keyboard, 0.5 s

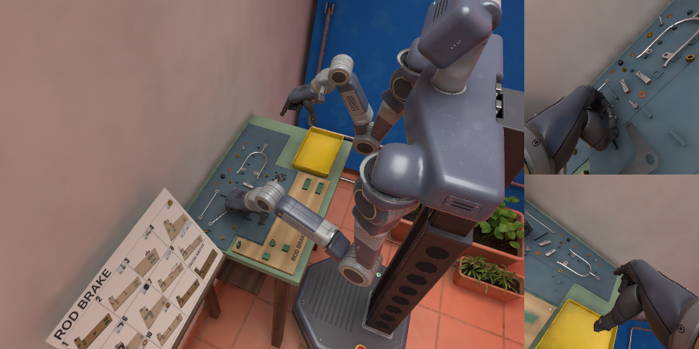R 118 802 936, 1 100 1, -92 0 40, 70, tips 15 -12 123, 15 104 124, 6 43 75, -10 40 66, -22 39 60. L -78 1001 690, -7 100 5, 80 9 -59, 0, tips 18 -37 106, 19 -53 108, 7 -44 67, -10 -40 59, -21 -40 54. Base. Camera 1005, 0 76 65, 100 0 0

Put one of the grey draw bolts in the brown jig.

R> x1 L> d4 r29 s8 middle 0 -1 -3 ring -1 -2 -2 little 0 -2 -3
